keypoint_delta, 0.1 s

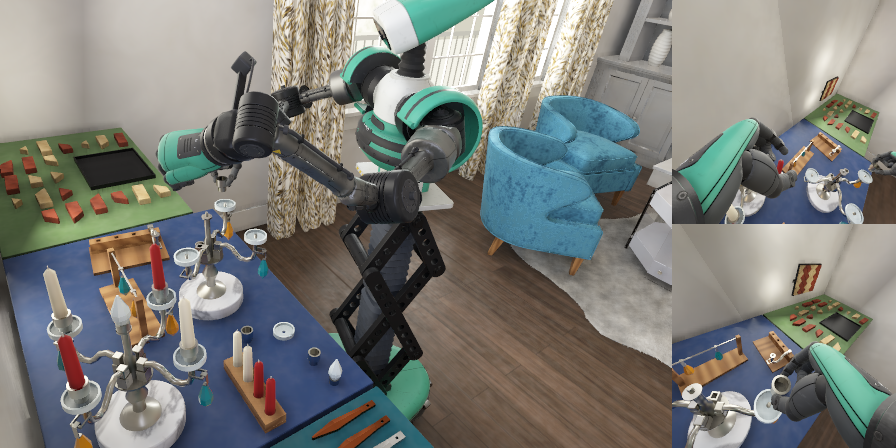R -254 588 1134, -18 91 -38, -91 -1 42, 13, tips 15 27 124, 15 66 126, 6 45 63, -10 43 56, -22 42 51. L -201 339 690, -8 72 69, 99 0 11, 14, tips 15 -26 124, 16 -68 126, 6 -43 74, -10 -40 66, -21 -39 59. Base. Camera 891, 5 52 85, 100 -9 0

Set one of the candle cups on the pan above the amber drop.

R508519492487498500511499489t502518495i503482495m500500500r500499499l500500500 L500500500505500501496500500t500500500i500500500m499500500r500500500l500500500 B500500500
